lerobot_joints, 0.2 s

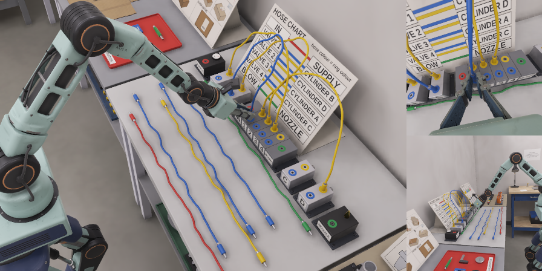R joints -12 39 -7 106 2 -11 5, 708 57 85, 72 2 -70, 2 -100 -1, 12. Torso joints 377. Base. Camera 149 -757 1121, 29 58 -76, 90 -44 0
{"j1.pos": -12.2, "j2.pos": 39.5, "j3.pos": -7.5, "j4.pos": 106.2, "j5.pos": 2.0, "j6.pos": -11.1, "j7.pos": 5.5, "grip.pos": 9, "t1.pos": 376.7, "forward.pos": 0.0, "left.pos": 0.0, "turn_left.pos": 0.0}

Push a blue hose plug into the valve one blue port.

{"j1.pos": -12.2, "j2.pos": 40.0, "j3.pos": -7.5, "j4.pos": 105.9, "j5.pos": 2.0, "j6.pos": -10.7, "j7.pos": 5.5, "grip.pos": 0, "t1.pos": 376.4, "forward.pos": 0.0, "left.pos": 0.0, "turn_left.pos": 0.0}
